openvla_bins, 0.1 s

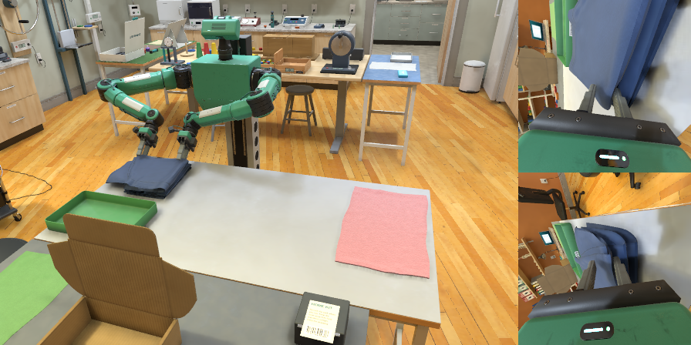R -547 -79 1873, -20 89 -41, 19 44 88, 34. L -353 -58 1816, -20 89 -42, 18 45 87, 33. Base. Camera 854, -3 -88 -47

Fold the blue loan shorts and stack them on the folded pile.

128 126 126 128 128 128 78 128 126 127 129 127 127 79 128 128 128
